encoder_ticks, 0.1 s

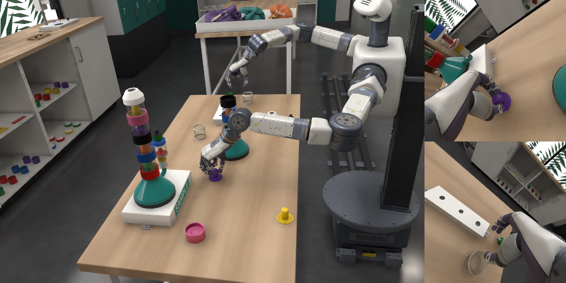R joints 103 18 -95 80 -108 69 -125, 661 0 105, 0 0 -100, 98 20 0, 52, tips 15 13 124, 24 80 126, 7 80 126, -10 40 66, -22 39 59. L joints 58 82 -50 79 72 -63 21, 547 632 34, -1 0 -100, -92 -40 1, 20, tips 15 -28 124, 24 -63 125, 6 -64 125, -10 -41 58, -21 -40 53. Torso joints 435. Camera 95 1601 756, 37 -79 -49, -93 -37 -10
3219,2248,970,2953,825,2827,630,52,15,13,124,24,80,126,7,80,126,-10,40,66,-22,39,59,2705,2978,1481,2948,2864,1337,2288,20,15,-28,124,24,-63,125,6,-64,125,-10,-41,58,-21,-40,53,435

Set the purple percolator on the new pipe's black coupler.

3219,2248,970,2954,825,2827,630,52,15,14,124,24,81,125,7,80,126,-10,40,65,-21,39,60,2738,2972,1501,2944,2859,1287,2274,6,15,-37,122,23,-59,124,6,-58,123,-10,-41,58,-21,-40,52,435
